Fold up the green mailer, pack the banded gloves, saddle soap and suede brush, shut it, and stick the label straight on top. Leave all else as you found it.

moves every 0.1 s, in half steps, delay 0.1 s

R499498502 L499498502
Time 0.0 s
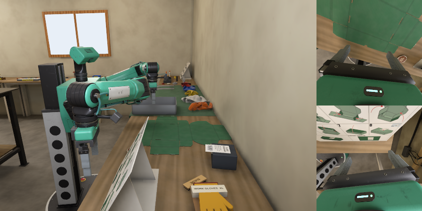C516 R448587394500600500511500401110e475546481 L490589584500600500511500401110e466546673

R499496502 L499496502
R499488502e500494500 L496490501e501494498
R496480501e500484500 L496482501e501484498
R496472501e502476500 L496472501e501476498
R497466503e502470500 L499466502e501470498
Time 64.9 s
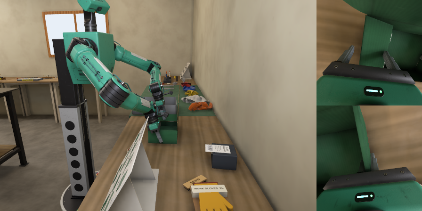C516 R502638538534594497488501401009e454546461 L510623601530595497489500401088e489548692

L501538506499500492500e491516500
L500530511499500492460
L501518513499500494466
L500514515501500497469
L502520514
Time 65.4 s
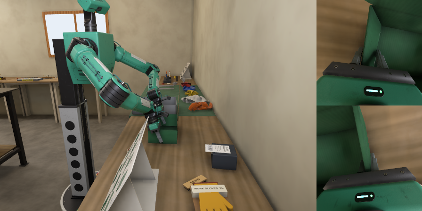C516 R502638538533594497488501401009e454546461 L510632603537593496489500401038e486552693

L499530507501502502490
L501530506501500502490
L501526502501500502493
L503528501501502502494
L504534500501502502495
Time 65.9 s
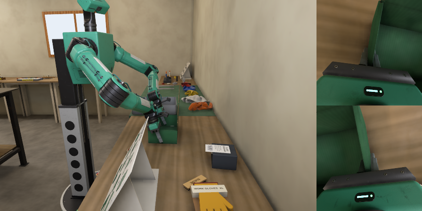C516 R502638538534594496488500401009e454546461 L511636606538592496489500401009e485554694

R501520497 L504536500501500502500
hold
hold
hold
L504536500
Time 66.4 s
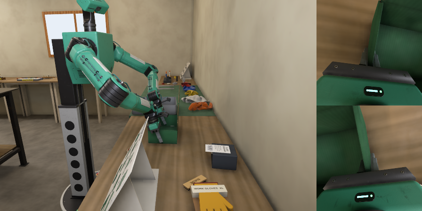C516 R502638538534594497488501401009e454546461 L511636606538592496489500401008e485554694

L504536500501500502509
L504540500
L504542500
L506536499500500500509
L509536500
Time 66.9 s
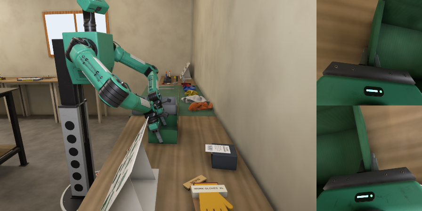C516 R502638538534594497488501401009e454546461 L511637606536593496489500401010e485554694

L509534500
hold
hold
R499508498499502492521 L504514498499500494520e500502496
R497490499 L501490497
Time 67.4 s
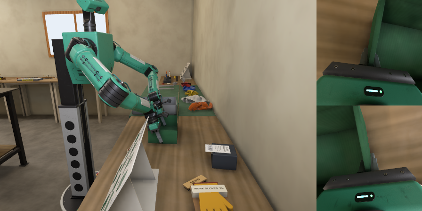C516 R502638538534594497488501401009e454546461 L510638606535594496489500401010e485554694

R494450501 L497446497
R492406501499500492500e498460479 L493402499e515460515
R490384502e502446475 L486384504e519446518
R491390500497496497500e503448481 L487390515499500503540e512446527
R497416493485480505500 L491408550494502516540e489440570
